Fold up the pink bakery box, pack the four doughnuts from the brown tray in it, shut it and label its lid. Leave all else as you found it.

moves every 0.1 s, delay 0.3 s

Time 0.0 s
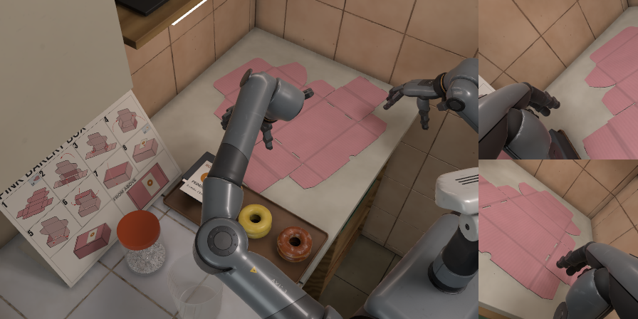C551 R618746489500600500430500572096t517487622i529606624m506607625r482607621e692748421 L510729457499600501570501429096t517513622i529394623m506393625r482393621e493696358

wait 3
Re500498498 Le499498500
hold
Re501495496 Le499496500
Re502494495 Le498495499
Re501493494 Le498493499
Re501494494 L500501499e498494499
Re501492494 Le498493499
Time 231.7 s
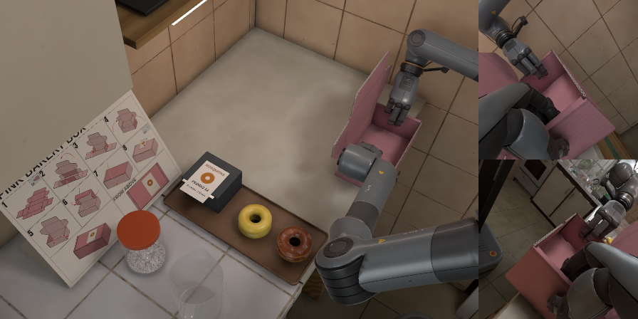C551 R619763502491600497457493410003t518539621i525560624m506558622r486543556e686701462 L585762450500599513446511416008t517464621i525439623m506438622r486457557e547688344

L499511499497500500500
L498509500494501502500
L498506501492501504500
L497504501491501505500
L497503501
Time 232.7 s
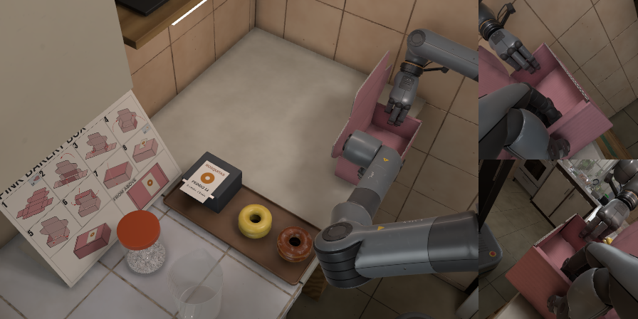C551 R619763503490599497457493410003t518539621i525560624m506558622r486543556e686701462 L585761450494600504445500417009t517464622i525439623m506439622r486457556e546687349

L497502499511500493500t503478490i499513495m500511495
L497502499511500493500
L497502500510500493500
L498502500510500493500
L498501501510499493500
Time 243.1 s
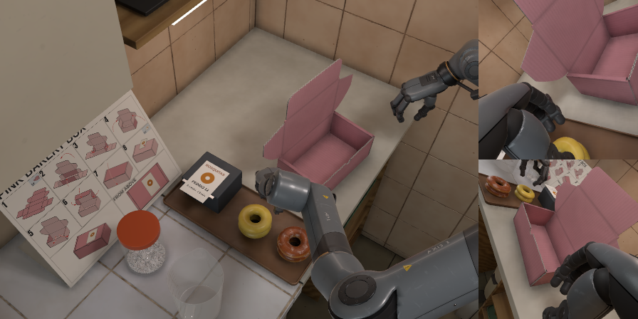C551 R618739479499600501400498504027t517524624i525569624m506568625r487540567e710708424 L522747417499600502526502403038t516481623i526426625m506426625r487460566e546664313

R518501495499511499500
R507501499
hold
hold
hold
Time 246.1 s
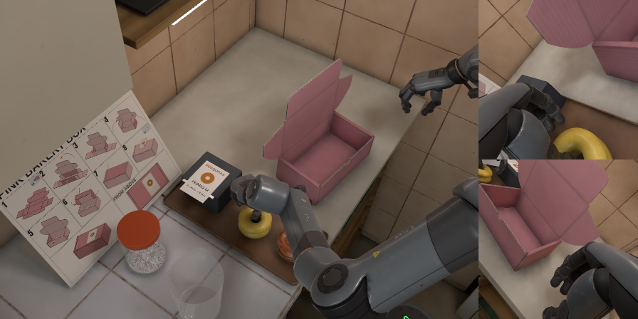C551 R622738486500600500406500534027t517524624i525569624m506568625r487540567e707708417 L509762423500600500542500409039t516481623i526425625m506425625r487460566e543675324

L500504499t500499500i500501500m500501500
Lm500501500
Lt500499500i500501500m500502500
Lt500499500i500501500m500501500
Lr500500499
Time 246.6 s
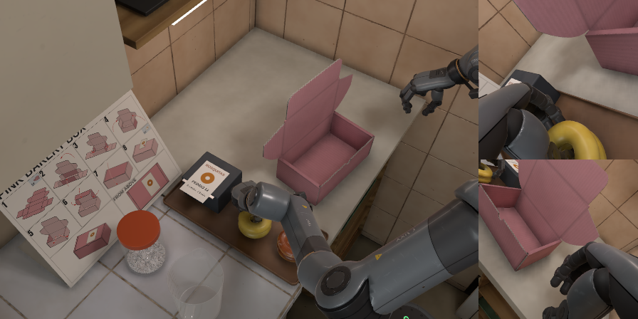C551 R623738486500600500406500534027t517524624i525569624m506568625r487540567e707708417 L509767423500600500542500409033t517478623i526429625m506429625r487460566e544678325

Lt500496500i500504500m500505500r500499500
Li500505500
Lt500496500m500505500r500500501
Lt500496500i500505500m500505500
hold
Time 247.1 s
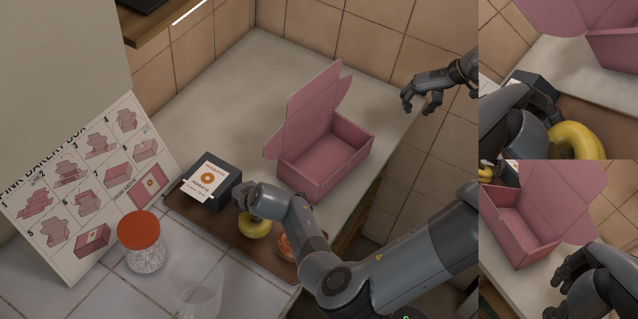C551 R623738485500600500406500534027t517524624i525569624m506568625r487540567e707708417 L509766423500600500542500409031t517477623i526430625m506430625r487460566e545678325

Lt500497500i500503500
Lt500496500
Lt500499500r500500499
Li500502500m500502500
hold
Lt500499500r500500499
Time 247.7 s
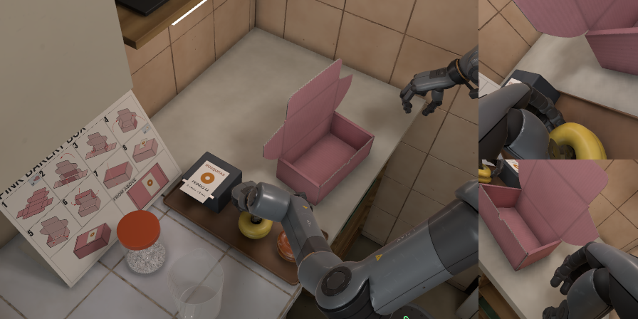C551 R623738485500600500406500534027t517524624i525569624m506568625r487540567e707708417 L509766423500600500542500409018t517471624i525436625m506437625r487460567e545678325

Lm500502499
Lt500498500m500502499
L500499500i500502499
L500493500
L500485500m500502500
L500475500i500501500
L500468499
L500463500t500498499
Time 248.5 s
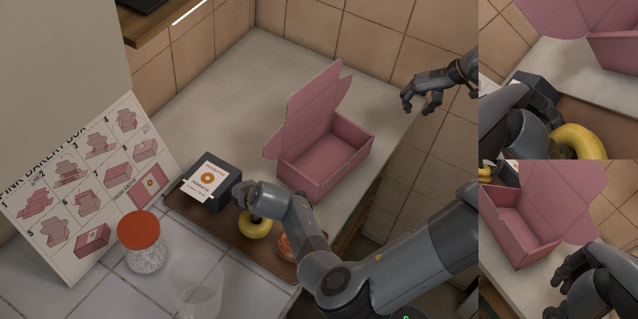C551 R623738485500600500406500534027t517524624i525569624m506568625r487540567e707708417 L509765423500600500542500409016t517472624i525439624m506439625r487460565e544677325

L503462500
L516466503502504501500
L532474507503508503500t500498500
L542480510503510504500
L545481514503511504500e502500496
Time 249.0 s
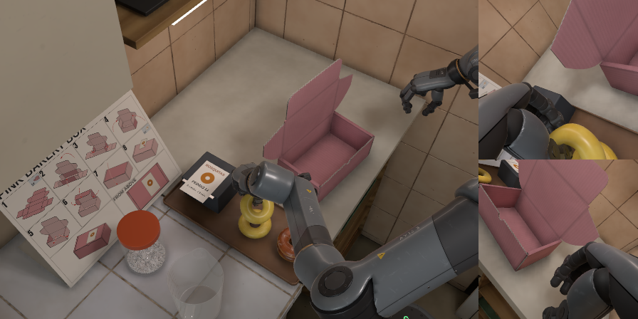C551 R623738485500600500406500534027t517524624i525569624m506568625r487540567e707708417 L510746423499600501542501409015t517471623i525439624m506440625r487460565e541667320

L545482519503511504500e500503503
L543484522502510503500
L540486527501509502500
L539488531500508501500
L537490535500507500500
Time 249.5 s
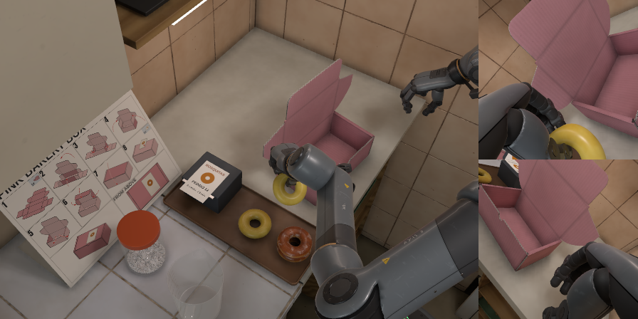C551 R623738485500600500406500534027t517524624i525569624m506568625r487540567e707708417 L531736429493600507525508404015t517471624i525439624m506440625r487460565e542665316

L535494537499506499500
L533499539498504498500
L532503540497503498500
L531507541497502497500
L530510541497500497500
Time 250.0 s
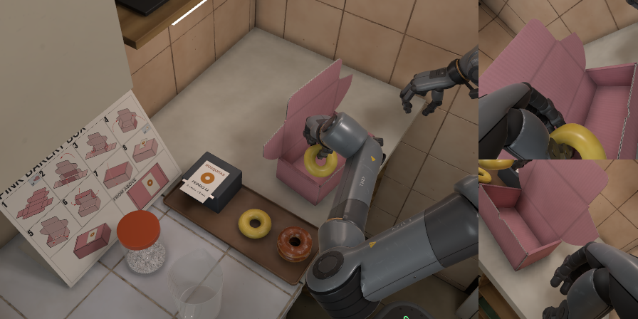C551 R623738485500600500406500534027t517524624i525569624m506568625r487540567e707708417 L553731448492599508511508401015t517471624i525439624m506440625r487460565e541675330

L529513540497499496500e512514547
L527513536497499496500e513510543
L517508522e509505526
L506503507
hold
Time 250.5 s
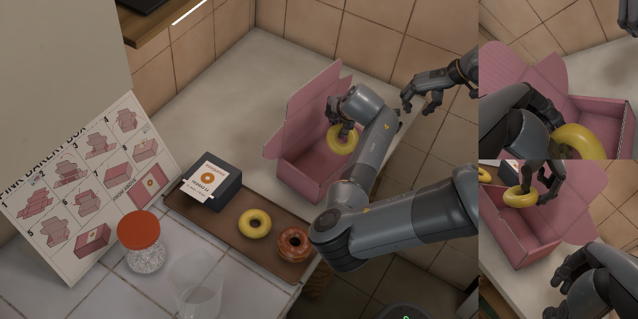C551 R623738485500600500406500534027t517524624i525569624m506568625r487540567e707708417 L569736469499600501510501401015t517471624i525439624m506440625r487460565e546685356

hold
hold
hold
L500500502
hold
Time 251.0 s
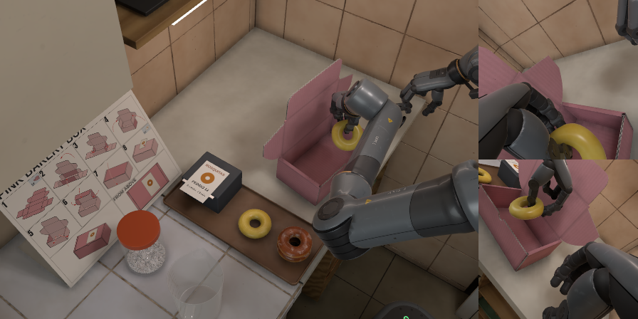C551 R623738485500600500406500534027t517524624i525569624m506568625r487540567e707708417 L572738473500600501511501401015t517471624i525439624m506440625r487460565e548687362

hold
hold
hold
hold
L499518501
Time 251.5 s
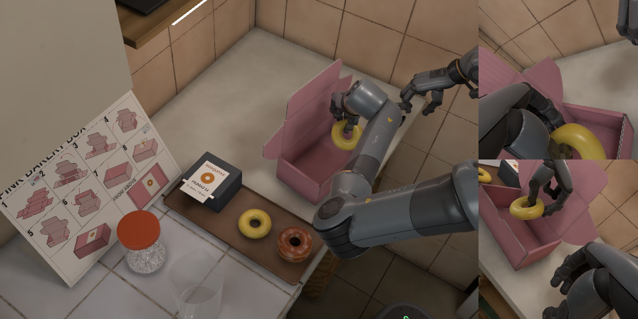C551 R623738485500600500406500534027t517524624i525569624m506568625r487540567e707708417 L572738473500600501511501401015t517471624i525439624m506440625r487460565e548687362

L498536501
L498544500
L498541500500499500500
L499534499
L500526500
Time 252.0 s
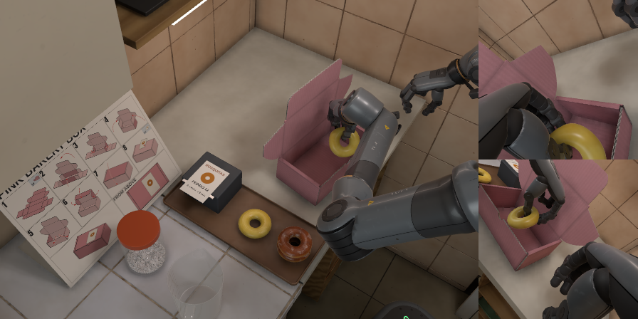C551 R623738485500600500406500534027t517524624i525569624m506568625r487540567e707708417 L571747474500600500511500401014t517471624i525439624m506440625r487460565e550689363

L500520503500500500500
L500517506
L499515508
L499513508
L499512507
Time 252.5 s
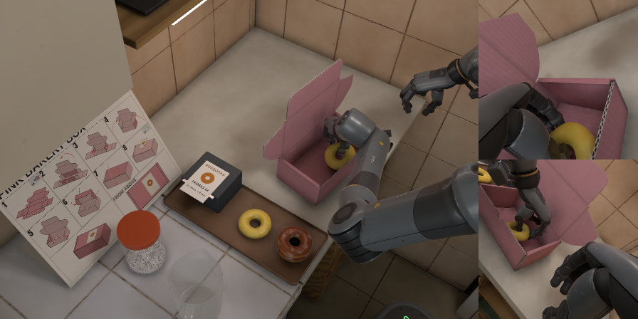C551 R623738485500600500406500534027t517524624i525569624m506568625r487540567e707708417 L571763474500600500511500401014t517471624i525439624m506440625r487460565e556694364

L499511505
L500510504r500500501
L500507503t500500499i500498500m500497500
L499504502t500501500i500495500m500494500
Lr500500501
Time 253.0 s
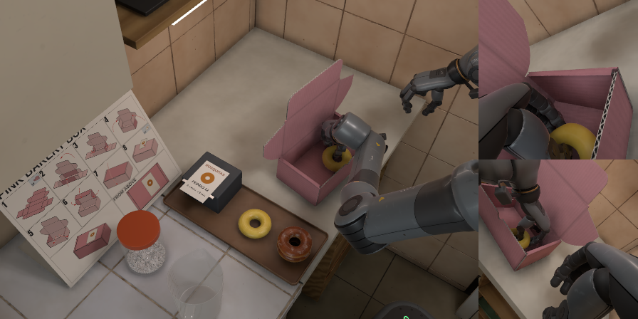C551 R623738485500600500406500534027t517524624i525569624m506568625r487540567e707708417 L571770478500600500511500401014t517471624i525439624m506440625r487460565e560695369

Lt500501500m500496500
L500500499t500503500i500497500m500495500
Lt500504500m500495500
Li500498500m500497500
Lt500501500m500499500
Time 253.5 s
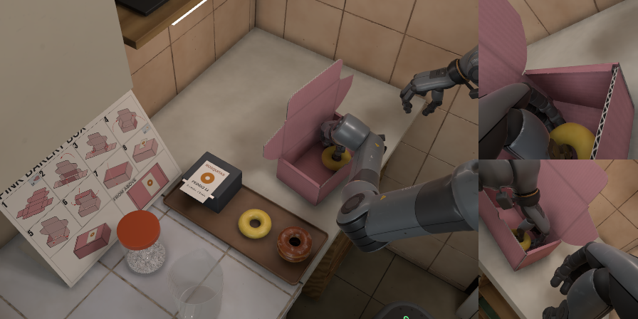C551 R623738485500600500406500534027t517524624i525569624m506568625r487540567e707708417 L570772479500600500511500401021t517472623i525434624m506435625r487460567e561695370

Lt500502500i500497500m500499500
hold
Lt500503500i500497500m500498500
L500499500t500503500i500497500m500497500
L500496500
L500486500e491495499
L500476500t500502500i500499500m500498500
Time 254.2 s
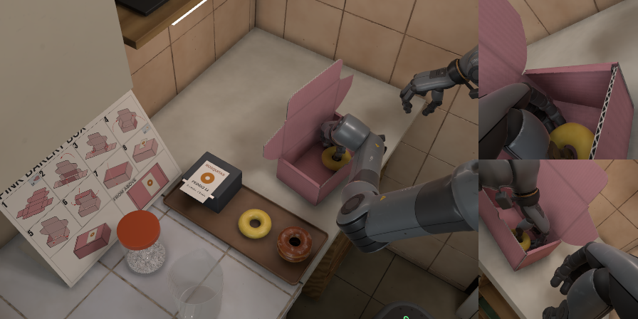C551 R623738485500600500406500534027t517524624i525569624m506568625r487540567e707708417 L570772479500600500511500401030t517477623i526430624m506430624r487460567e561695370

L500465499m500499500
L501458496t500503500i500497500m500498500
L501452495m500498500
L501454494
L500470497
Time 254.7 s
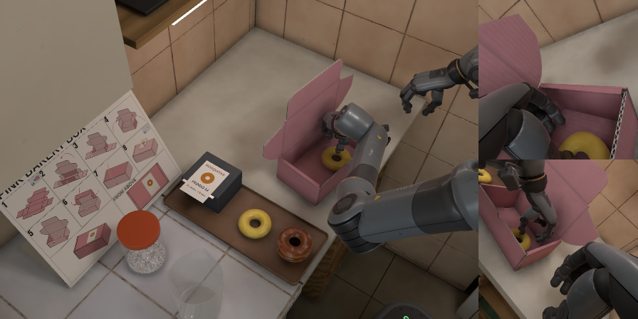C551 R623738485500600500406500534027t517524624i525569624m506568625r487540567e707708417 L570760478500600500511500401036t517480623i526427624m506427625r487460567e557693368

L500489499
hold
hold
L490495483505495502500
L480490465510491504500e496504451
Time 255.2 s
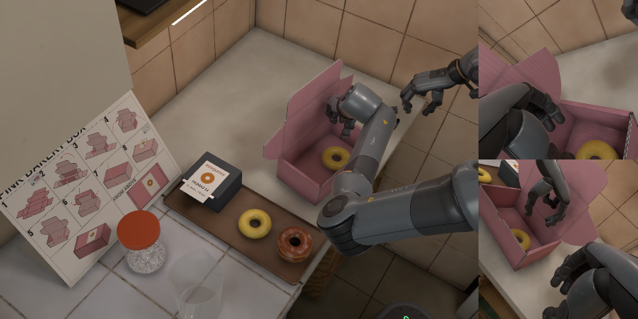C551 R623738485500600500406500534027t517524624i525569624m506568625r487540567e707708417 L571744476500600500511500401040t517481623i526425624m506425625r487460567e551689365

L476491453511489505500e499503439
L475494450510490504500
L475499450508491502500
L475503452506492502500
L473507454504492501500
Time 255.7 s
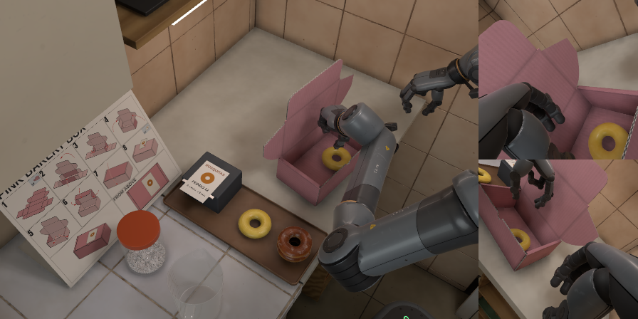C551 R623738485500600500406500534027t517524624i525569624m506568625r487540567e707708417 L562741462494599513523514404040t517481623i526425624m506425625r487460567e550690349

L471509455502493500500
L468510457501494499500e502480463
L464511460499495498500
L459513467496496497500
L456514474494497497500
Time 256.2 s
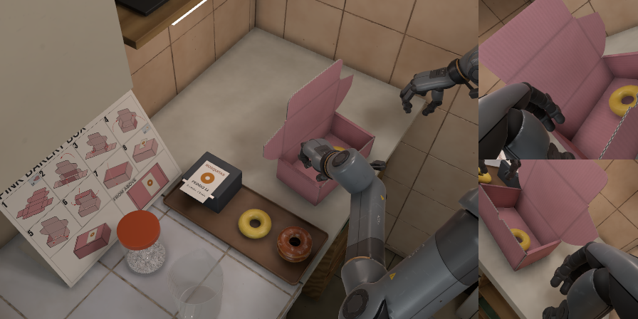C551 R623738486500600500406500534027t517524624i525569624m506568625r487540567e707708417 L548743438490598520536522409040t517481623i526425624m506425625r487460567e554686320

L452513483493498496500
L449512491492499496500
L447510500490500495500
L450507506490500495500
L468502506494500497500
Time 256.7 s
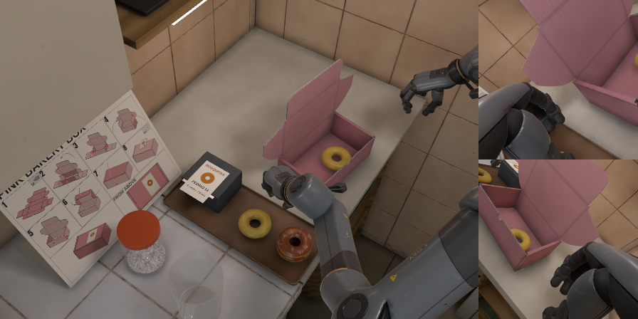C551 R623738485500600500406500534027t517524624i525569624m506568625r487540567e707708417 L525750423495599511542512410040t517481623i526425624m506425625r487460567e548673313

hold
hold
hold
hold
hold
